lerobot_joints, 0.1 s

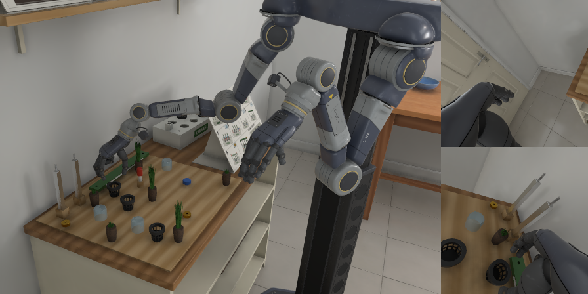R joints 45 32 -17 50 30 -48 -35, 551 -468 95, 0 0 -100, 99 -10 0, 58, tips 15 10 124, 24 83 125, 7 83 125, -10 41 66, -21 39 60. L joints -13 26 1 126 -8 -115 6, 429 145 384, 0 0 -100, -100 0 0, 96, tips 15 12 123, 21 -106 124, 4 -106 125, -13 -107 122, -28 -104 102. Torso joints 835. Base. Camera 1003 730 835, -54 -71 -45, -81 59 5
{"right_j1.pos": 44.8, "right_j2.pos": 32.2, "right_j3.pos": -17.0, "right_j4.pos": 49.6, "right_j5.pos": 29.8, "right_j6.pos": -48.4, "right_j7.pos": -35.1, "right_grip.pos": 60, "right_thumb_x.pos": 15.2, "right_thumb_y.pos": 10.1, "right_thumb_z.pos": 124.4, "right_index_x.pos": 23.9, "right_index_y.pos": 83.3, "right_index_z.pos": 125.5, "right_middle_x.pos": 6.6, "right_middle_y.pos": 82.9, "right_middle_z.pos": 125.5, "right_ring_x.pos": -9.7, "right_ring_y.pos": 40.5, "right_ring_z.pos": 65.6, "right_little_x.pos": -21.2, "right_little_y.pos": 39.4, "right_little_z.pos": 59.6, "left_j1.pos": -13.1, "left_j2.pos": 26.3, "left_j3.pos": 1.4, "left_j4.pos": 125.8, "left_j5.pos": -8.4, "left_j6.pos": -115.4, "left_j7.pos": 5.5, "left_grip.pos": 100, "left_thumb_x.pos": 15.0, "left_thumb_y.pos": 12.0, "left_thumb_z.pos": 123.1, "left_index_x.pos": 21.1, "left_index_y.pos": -105.7, "left_index_z.pos": 124.2, "left_middle_x.pos": 4.0, "left_middle_y.pos": -106.2, "left_middle_z.pos": 125.3, "left_ring_x.pos": -12.6, "left_ring_y.pos": -106.9, "left_ring_z.pos": 121.5, "left_little_x.pos": -28.2, "left_little_y.pos": -104.4, "left_little_z.pos": 102.2, "t1.pos": 835.2, "forward.pos": 0.0, "left.pos": 0.0, "turn_left.pos": 0.0}

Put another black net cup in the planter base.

{"right_j1.pos": 44.7, "right_j2.pos": 32.4, "right_j3.pos": -17.0, "right_j4.pos": 49.2, "right_j5.pos": 29.8, "right_j6.pos": -48.2, "right_j7.pos": -35.1, "right_grip.pos": 60, "right_thumb_x.pos": 15.4, "right_thumb_y.pos": 10.4, "right_thumb_z.pos": 124.4, "right_index_x.pos": 23.9, "right_index_y.pos": 82.8, "right_index_z.pos": 125.5, "right_middle_x.pos": 6.5, "right_middle_y.pos": 83.0, "right_middle_z.pos": 125.5, "right_ring_x.pos": -9.8, "right_ring_y.pos": 40.6, "right_ring_z.pos": 65.5, "right_little_x.pos": -21.6, "right_little_y.pos": 38.8, "right_little_z.pos": 59.3, "left_j1.pos": -13.1, "left_j2.pos": 26.3, "left_j3.pos": 1.4, "left_j4.pos": 125.9, "left_j5.pos": -8.4, "left_j6.pos": -115.5, "left_j7.pos": 5.5, "left_grip.pos": 100, "left_thumb_x.pos": 15.0, "left_thumb_y.pos": 12.0, "left_thumb_z.pos": 123.1, "left_index_x.pos": 21.1, "left_index_y.pos": -105.7, "left_index_z.pos": 124.2, "left_middle_x.pos": 4.0, "left_middle_y.pos": -106.2, "left_middle_z.pos": 125.3, "left_ring_x.pos": -12.6, "left_ring_y.pos": -106.9, "left_ring_z.pos": 121.5, "left_little_x.pos": -28.2, "left_little_y.pos": -104.4, "left_little_z.pos": 102.2, "t1.pos": 835.2, "forward.pos": 0.0, "left.pos": -0.1, "turn_left.pos": 0.0}
